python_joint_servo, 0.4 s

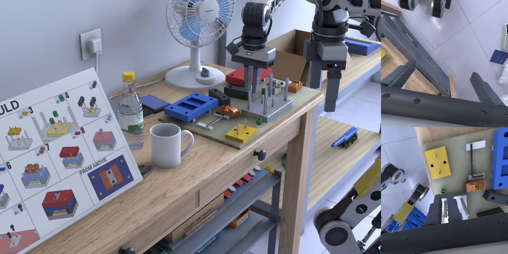R joints 103 43 -103 108 -82 83 11, 423 -163 136, 0 0 -100, 79 -62 0, 12. L joints -24 131 46 119 129 -84 52, 339 219 283, 0 0 -100, 0 100 0, 110. Torso joints 332. Base. Camera 668 1279 754, -5 -89 -46, -100 5 0
right.servo_j([1.805, 0.747, -1.800, 1.880, -1.427, 1.451, 0.198])
right.gripper.move(0.012)
left.servo_j([-0.425, 2.294, 0.809, 2.073, 2.256, -1.464, 0.904])
left.gripper.move(0.110)
torso.move(0.332)
base.move(0.000, 0.000, 0.000)

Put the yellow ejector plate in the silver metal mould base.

right.servo_j([1.719, 0.584, -1.812, 1.727, -1.470, 1.392, 0.203])
right.gripper.move(0.074)
